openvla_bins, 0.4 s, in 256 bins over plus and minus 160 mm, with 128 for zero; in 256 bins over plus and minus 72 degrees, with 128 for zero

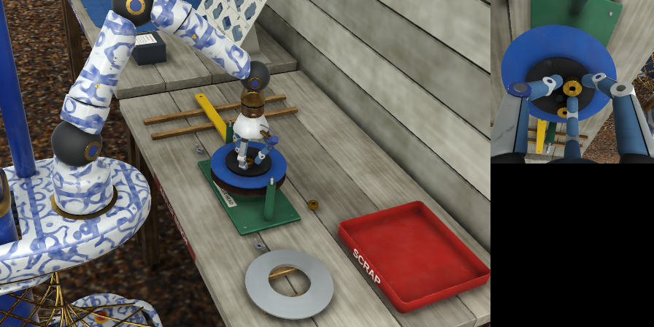R 9 -11 1539, -6 79 61, -99 3 -13, 33, tips 0 -24 146, 21 12 147, -21 13 146. Base. Camera 1063, 6 -79 -61

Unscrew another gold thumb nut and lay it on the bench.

128 128 128 128 126 126 45 128 128 128 128 128 128 131 126 128 128 128 128
